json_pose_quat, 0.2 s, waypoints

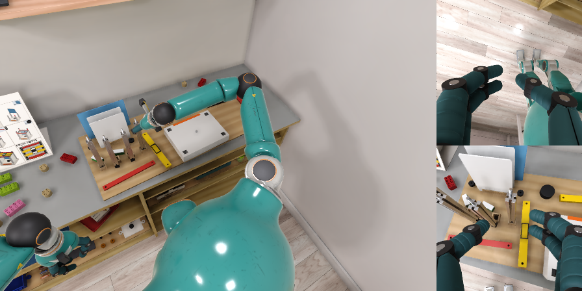R 542 -205 249, 66 -3 -75, -7 -100 -1, 52, tips 0 -35 145, 12 34 147, -12 34 147. L 298 237 250, -1 -1 -100, -10 -100 1, 16, tips 0 17 145, 12 -16 147, -12 -17 146. Base. Camera -61 152 1001, 33 -51 -79, -77 -63 8
{"right": {"position": [0.542, -0.205, 0.249], "rotation": [0.005, 0.936, -0.033, 0.350], "gripper": 0.052, "thumb": [0.000, -0.035, 0.145], "index": [0.012, 0.034, 0.147], "middle": [-0.012, 0.034, 0.147]}, "left": {"position": [0.298, 0.237, 0.250], "rotation": [0.005, 0.999, -0.050, -0.003], "gripper": 0.016, "thumb": [0.000, 0.017, 0.145], "index": [0.012, -0.016, 0.147], "middle": [-0.012, -0.017, 0.146]}, "base": [0.000, 0.000, 0.000]}

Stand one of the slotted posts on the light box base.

{"right": {"position": [0.542, -0.192, 0.237], "rotation": [0.019, 0.917, -0.047, 0.396], "thumb": [0.000, -0.036, 0.145]}, "left": {"position": [0.298, 0.238, 0.250], "gripper": 0.017, "index": [0.012, -0.017, 0.147], "middle": [-0.012, -0.016, 0.146]}}
